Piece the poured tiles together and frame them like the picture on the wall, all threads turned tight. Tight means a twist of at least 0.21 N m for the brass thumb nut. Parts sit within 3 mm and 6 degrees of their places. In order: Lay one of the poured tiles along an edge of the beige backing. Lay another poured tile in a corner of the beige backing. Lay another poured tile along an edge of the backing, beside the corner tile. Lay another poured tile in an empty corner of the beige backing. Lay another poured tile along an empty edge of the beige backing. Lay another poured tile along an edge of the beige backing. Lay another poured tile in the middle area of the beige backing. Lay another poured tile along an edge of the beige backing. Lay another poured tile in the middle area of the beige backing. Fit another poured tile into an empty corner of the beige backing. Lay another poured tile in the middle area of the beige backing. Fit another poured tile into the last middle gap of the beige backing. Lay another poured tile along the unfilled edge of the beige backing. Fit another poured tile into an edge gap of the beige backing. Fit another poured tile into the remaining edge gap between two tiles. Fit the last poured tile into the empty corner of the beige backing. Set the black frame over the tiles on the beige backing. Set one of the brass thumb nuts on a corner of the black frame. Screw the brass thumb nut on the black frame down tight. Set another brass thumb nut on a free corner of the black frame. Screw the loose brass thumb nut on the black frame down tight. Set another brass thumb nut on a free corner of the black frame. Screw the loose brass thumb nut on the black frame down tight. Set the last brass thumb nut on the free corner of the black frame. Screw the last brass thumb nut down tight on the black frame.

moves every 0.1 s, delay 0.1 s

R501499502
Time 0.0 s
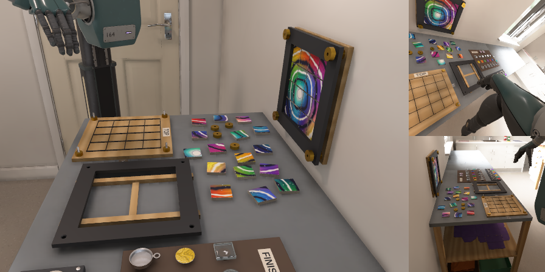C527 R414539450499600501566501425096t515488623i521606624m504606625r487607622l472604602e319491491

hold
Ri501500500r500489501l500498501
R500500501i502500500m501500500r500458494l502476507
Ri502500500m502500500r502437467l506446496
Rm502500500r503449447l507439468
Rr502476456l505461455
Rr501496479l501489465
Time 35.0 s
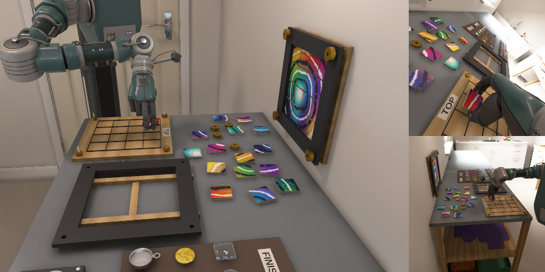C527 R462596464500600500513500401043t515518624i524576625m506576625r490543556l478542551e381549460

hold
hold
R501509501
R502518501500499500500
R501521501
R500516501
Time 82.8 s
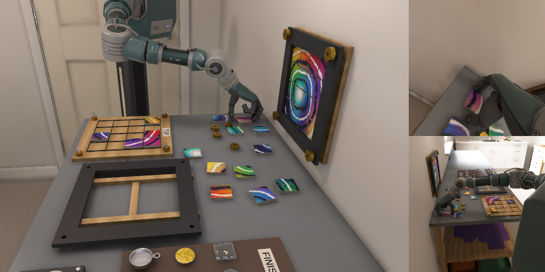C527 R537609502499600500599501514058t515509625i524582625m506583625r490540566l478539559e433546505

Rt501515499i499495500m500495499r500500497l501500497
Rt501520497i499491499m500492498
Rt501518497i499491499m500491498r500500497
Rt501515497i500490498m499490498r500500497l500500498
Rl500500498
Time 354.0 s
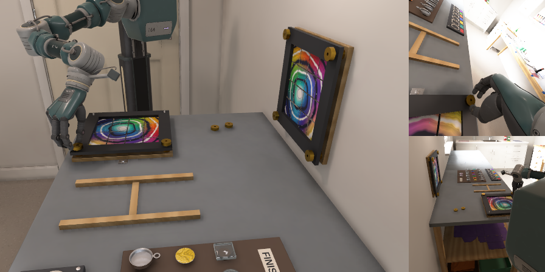C527 R416599436499600499462499408033t515524624i525573626m506571625r490540563l479539557e365545517

Rt500499500i499501500r500500502l500500501
R500499502500498500500i500499500r500500502l500500501
R502501502501485499500i500499500r500500502
R505504502501471499500
R504502501500462499500
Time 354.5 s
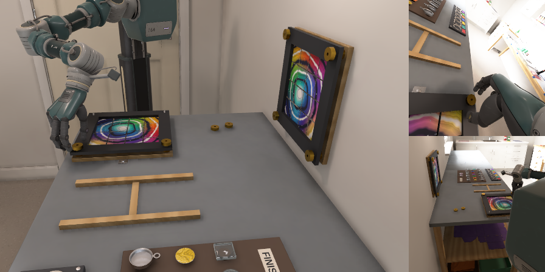C527 R417599436499600500468500405048t515515624i524578625m507578625r490540565l479539560e364545518

R502501501499460500500
R500499501499460500500
R500499501499462500500
R499497501499474499500
R499496500
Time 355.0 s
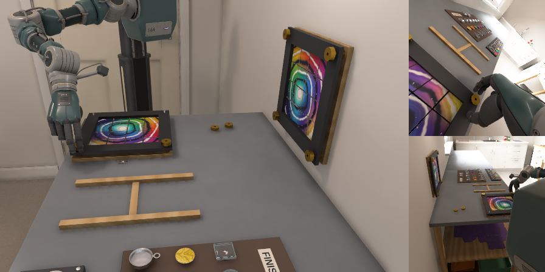C527 R418600436500600501534501406048t515515624i524578625m507578625r490540566l479539560e357538522

R500497501500498500500
hold
hold
hold
hold
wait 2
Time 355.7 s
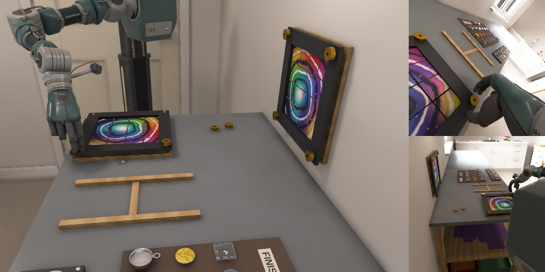C527 R417600436500600500543500410048t515515624i524578625m507578625r490540566l479539560e356537522

hold
R500501501t500505500i500495500m500495500
R500502501
R500502501t500505500i500495500m500495500
Rt500504500i500495500m500495500
Rt500504500i500495500m500495500
Rt500504500i500495500m500495500
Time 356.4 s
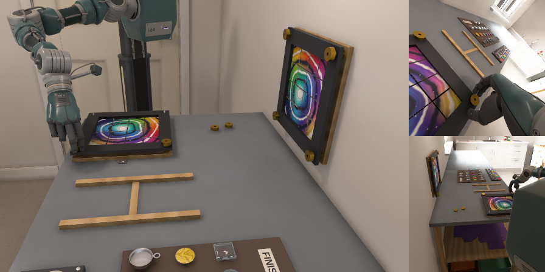C527 R417601435500600500543500410034t515521625i524571625m507571625r490540566l479539560e356538522

Rt500505500i500495500m500495500
Rt500505500i500499500m500495500
Rt500505500m499500500
Rt500505500m500501500
Rt500505500
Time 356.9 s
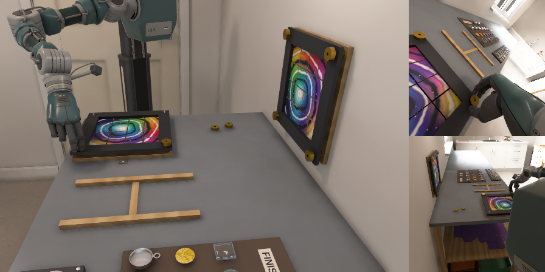C527 R417600435500600500543500410024t515528625i524568626m506567626r490540566l479539560e356538522

Rt500505500
Rt500505498i499496499m500496498
Rt501517494i499490497m499490496r500500498l500500498
Rt503527488i498484495m499485494r500500497l501500497
Rt503530487i498483495m499484494
R500499502499499500500r500500497l501501497
Rr500500497
Rm500486494l500500498
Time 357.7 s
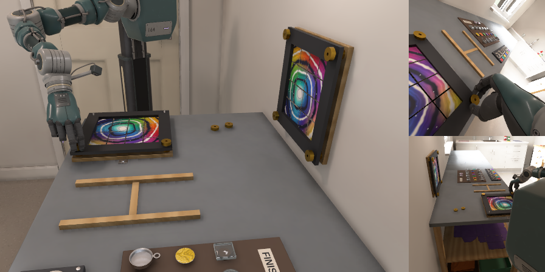C527 R417601435500600500543500410018t516533624i524566625m505566625r490540563l479539557e356538522

Rr500500497l500500498
hold
Rr500501497l500501498
hold
R501499501500503500500
R501499501500508500500r500501498l500501498
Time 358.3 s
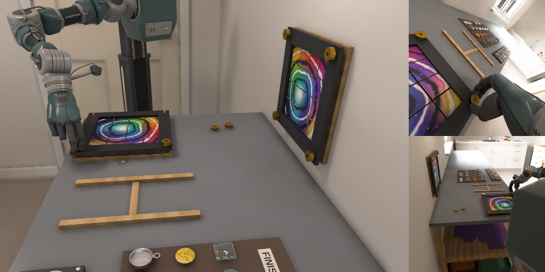C527 R417601435500600500543500410018t516533624i524567625m506566625r490541558l479541553e356537522

R501499502500511500500
R501499502500512500500
R500499501500513500500r499502499
R500499501500513500500
R500499501500513500500
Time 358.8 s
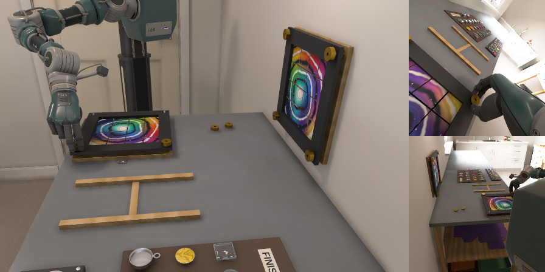C527 R418601436500600500525500403018t512533624i525565625m506567625r490542556l478542551e357538522

R499499502500513500500t508529487
R499499502500513500500
R499499502500513500500t511529487m500484493
R499499501500511500500
R499499501500508500500
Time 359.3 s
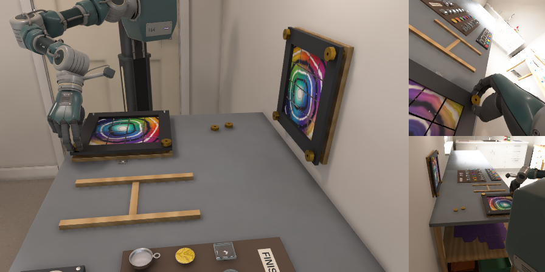C527 R418601436501600500504500400018t509533623i525565625m507568625r490543556l478542551e358540521

R499498502500506501500t514529487i496486495m498482493
R499499502500505501500
R500499501500499500500
Rt516529487i496485495
hold
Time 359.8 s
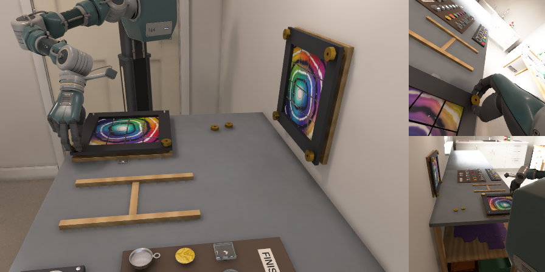C527 R418601436500600500500500400018t510533623i525565625m506566625r490543556l478542551e359541520

Ri496483494m500487495
hold
Rt507517494i498489497m500494498
Rt501502500i500499500m500499500
R503499502500500499500t500499500i501501500m500501500
Rt501499500i500502500
Rt501499500i500502500m500502500
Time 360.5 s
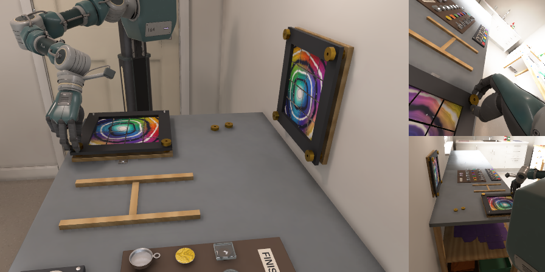C527 R417601435500600500500500400020t512531624i524568626m506565625r490543556l478542551e359541520

Rt501498500i500503500
Rt502492500i500505500m500507500r500499502l500499501
Rt503491500i500502500m501507500r500498506l501498505
Rt502494500i499500500m501507500r500499504l500499504
Rm501501500r501497504l500499503
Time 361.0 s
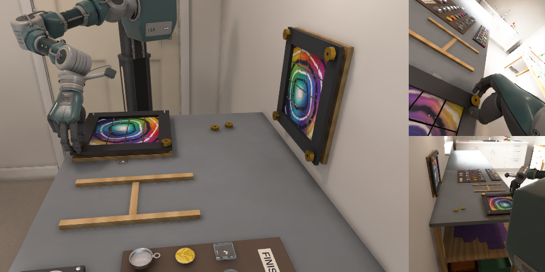C527 R418601436501600500500500400033t514524624i524573626m506572625r490542558l478540552e359541520

Rm500498500r500498504l500500502
hold
Rr500500502l501500502
Rt500501500r500500502
Rl500500502
R500498502t500498500i500503499m500503500r500501501l500500502
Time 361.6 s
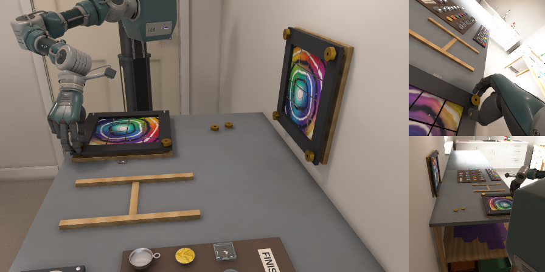C527 R418601436501600500500500400035t515522624i524572626m506572625r490539565l479540557e359541520

R501489502500497500500t500494500i500506499m500506500r500501501
R503478503500493500500i500505500
R515474509499488500500l501499501
R529479516500484501500
R542488521500481501500
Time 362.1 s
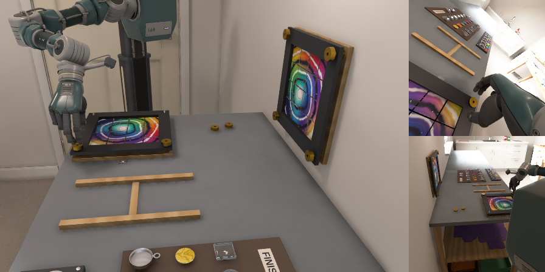C527 R421593438501600500512499401046t515517624i524577625m506578625r490540566l479539560e358539521

R547494523500480500500
R548499524500480500500
R548499524500480500500
R548500524500480500500
R548500525500480500500
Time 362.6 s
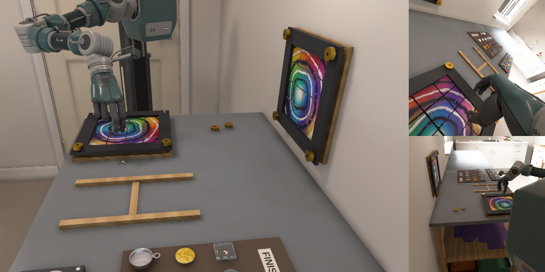C527 R444591449500600500545500410046t515516624i524577625m506578625r490540566l479539560e363544518

R548500525500481500500
R548499525500481500500
R548499524500481500500e525511490
R547500524500480500500
R547500524500480500500
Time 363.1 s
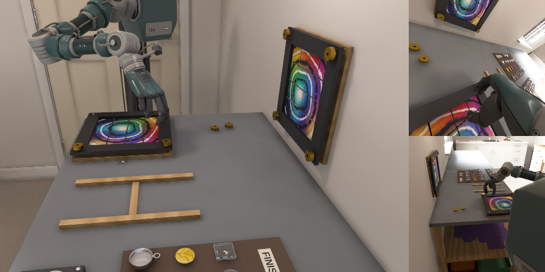C527 R468591461500600500572500430046t515516624i524577625m506578625r490540566l479539560e375551513

R548500524500480500500
R548499524500481500500
R548499524500481500500
R548499525500481499500
R548499524500480500500
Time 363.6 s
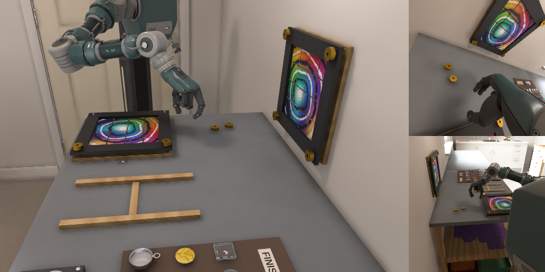C527 R492591473500600500591501459046t515516624i524577625m506578625r490540566l479539560e391557509

R547500524500480500500
R547499524500481500500
R545500524500481500500
R543500522499481500500
R533506517499480499500
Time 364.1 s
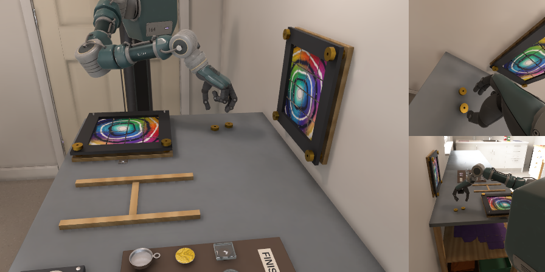C527 R515592485499600500600501492046t515516624i524577625m506578625r490540566l479539560e413559508

R522511512500481499500
R510510506500488499500
R504504503500495500500
hold
hold
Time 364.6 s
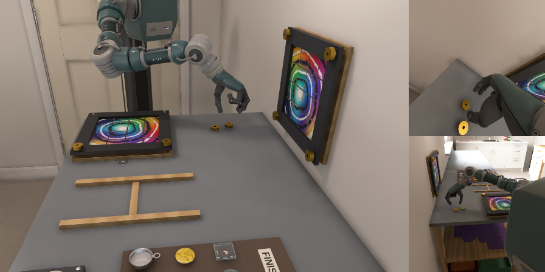C527 R523595489500600500599500514046t515516624i524577625m506578625r490540566l479539560e424560510

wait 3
R499500501
hold
hold
R500499501
hold
hold
R501512502
R501524503
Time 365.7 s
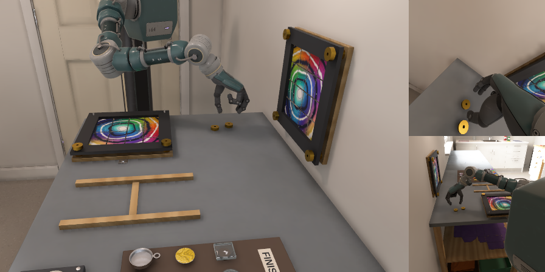C527 R523595489500600500599500513046t515516624i524577625m506578625r490540566l479539560e424560510

R500530503e499510504
R500524502
R500517502
R500511502
hold
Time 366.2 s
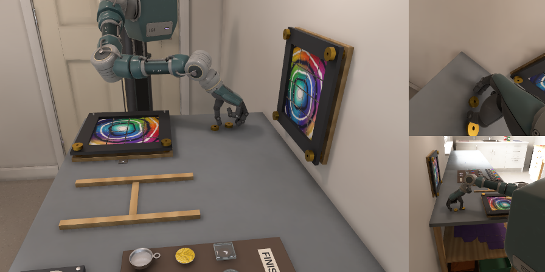C527 R523607489500600500599500513046t515516624i524577625m506578625r490540566l479539560e423564511

R500501501
hold
Rt500506500i500494500m500495500
Rt500512500i500489500m500489500
Rt500512500i500488500m500488500
Rt500510500i500488500m500488500
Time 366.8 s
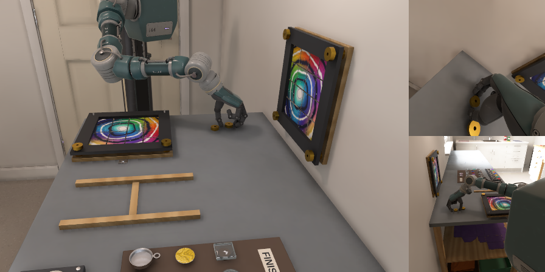C527 R523608489500600500599500513031t515524624i524570626m506570625r490540566l479539560e423565512

Rt500509500i500494500m500493500
Rt500499500i500499500m500500499
Rt501507497i499498498m500498498r500500499l500500499
Rt501513496i499494498m500494497r500500497l500500497
Rt502517495i499492498m500492498l501500497
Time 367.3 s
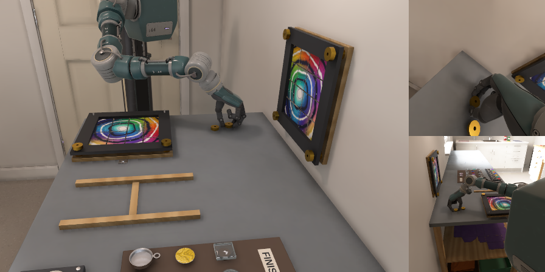C527 R523608489500600500599500513022t515528624i524564625m506565625r490540566l479539559e423565512

Rt501515496i499492498m500492497r500500497
Rt501516496i499491498m499491497r500500497l501501497
hold
Rr500500497l500500498
Rt501516495m500491497r500500497l500500498
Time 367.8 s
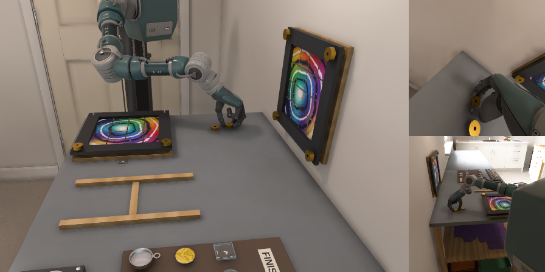C527 R523608489500600500599500513019t515529624i524562626m506565625r490540561l479540555e423565512

hold
R500497502499499500500
R500488502499496500500i498493497r500501498l500501498
R498477502500493500500
R491467503500488500500
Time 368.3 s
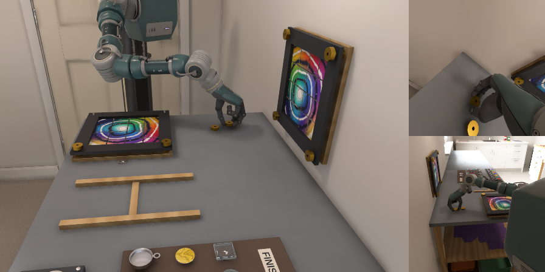C527 R523605489500600499599500517019t515529624i524562625m506565625r490540558l479540552e423564511

R483465506500483500500r499501499l500501499
R471469508500480500500
R462478510500479500500
R456489511500480500500r500502499
R454496512500480500500
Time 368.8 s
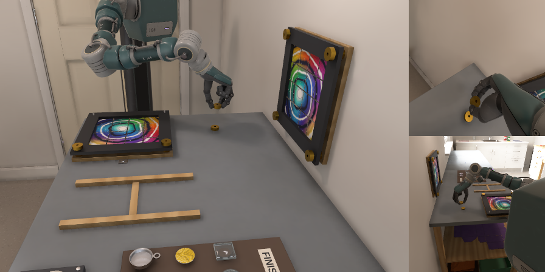C527 R511591492501600499589500546019t515529624i524562625m506565625r490541556l478541551e418559508

R453501513500480501500
R453501512500479501500
R453501512500479501500e470495501
R454500512500480501500
R456501512500480501500
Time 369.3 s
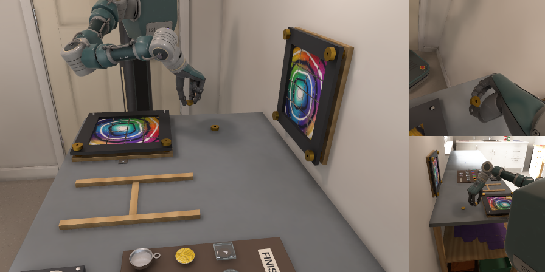C527 R487591497501600499568500574019t515529624i524562625m506565625r490543556l478541551e402558508

R461502511501480501500
R471508508501480501500
R481512506500481501500
R491511504500487501500
hold
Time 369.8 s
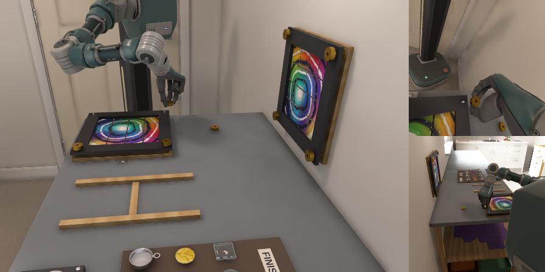C527 R472594500501600499540500592019t515529624i524562625m506565625r490543556l478541551e393557509

hold
hold
R492502503
R485505505500500501500
R486506504
R495504503
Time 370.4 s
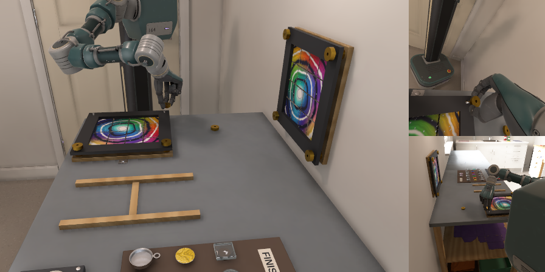C527 R469596501500600500538500593019t515529624i524562625m506565625r490543556l478541551e391557510

R500504501
R501504501
R500505501
R500505502500502500500
R500504502500510500500
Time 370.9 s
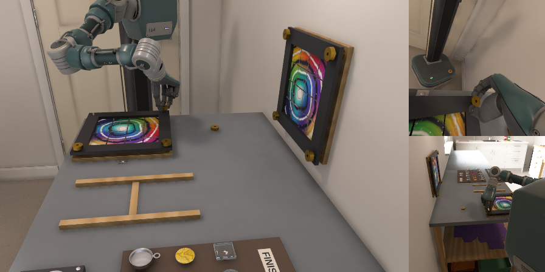C527 R467599501499600500538500593019t515529624i524562625m506565625r490543556l478541551e389558510

R500502501500520500500
R500500502500529500500
R500500502499535500500e468491510
R500499501499537500500
R500499501500535499500
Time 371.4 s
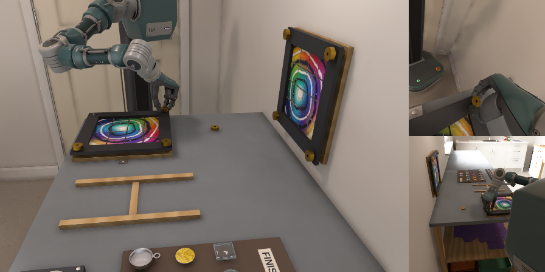C527 R468600502499600500568500573019t515529624i524562625m506565625r490543556l478541551e380557513

R500499501500523499500t501515496i499494499m500489496
hold
R500500501500502500500
hold
hold
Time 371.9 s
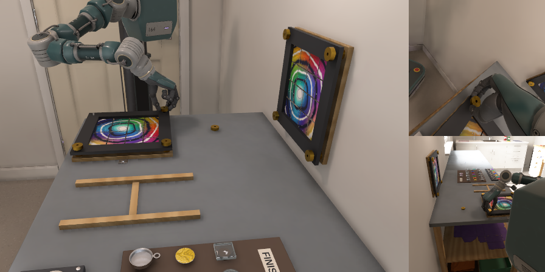C527 R468600502500600501588500547019t515529624i524562625m506565626r490543556l478541551e372554516

Rt500508498i499497499m500494498
Rt500499500i500499500m500499500
Ri500501500m500501500
Rt500498500i500502500m500502500
Rt500498500i500502500m500502500
Rt500497500i500503500m500502500
Rt500492500i500511499m500508499r500499504l500500502
Rt501489500i499516499m500511499l500499503
Rt501492500i499511500m500508500r500498507l501498506
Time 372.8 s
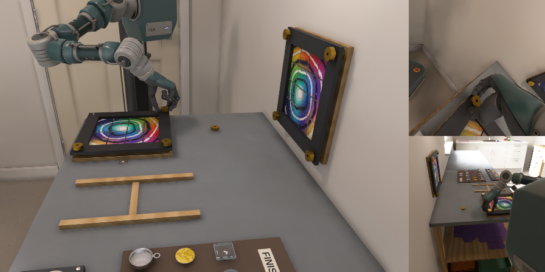C527 R467600502500600501588500547030t514524624i524568626m506571626r490543557l478541551e372554516

Ri500504500m500503500
Rr500501503l500500503
Rt500499500r500500502l500500502
R504499503r500500502l500500502
R509498506499501500500
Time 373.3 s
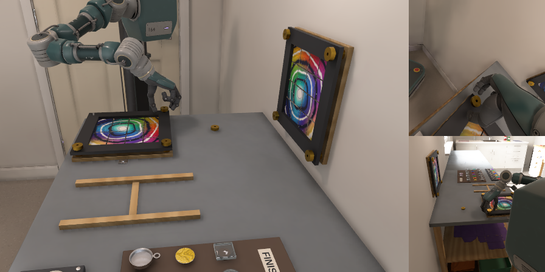C527 R468600502500600501588500547047t515516624i524578625m506578625r490542564l478540557e372554516

R512498510r500499501
R511498514r500499501l500500501
R509499515
R509500515
R511500512t501507500
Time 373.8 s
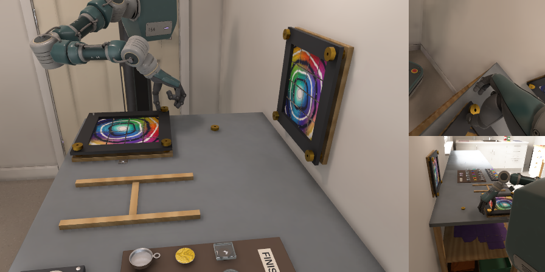C527 R472599506500600500589501546053t514510624i524578625m506578625r490540566l478539559e374555515

R513500507t500509500
R513499501t498511500
R512499496t496510499
R509499492t494507499
R504500489t493502499
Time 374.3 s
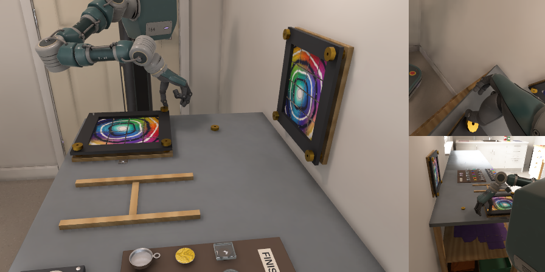C527 R477599509500600500589500546044t520519624i524578625m506578625r490540566l478539560e379558514

R499500489t495499500
R494500490t496496500
R491500492t497492501
R488500495t498489501
R486500500t500485502
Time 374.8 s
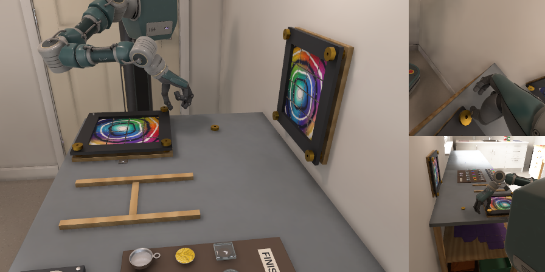C527 R478599504500600500589500546035t512528622i524578625m506578625r490540566l478539560e380558514

R486501506t503482502
R487501510t506480503
R491503514t509480503
R495504514501500501500t513487502
Rt515492501
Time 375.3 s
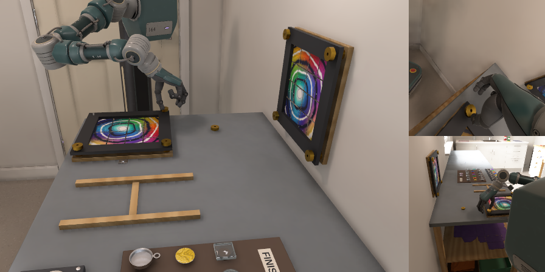C527 R473598505500600499589500546050t506513624i524578625m506578625r490540566l478539560e375556515

Rt515497501
Rt504505500
Rt497509500
Rt494509499
hold
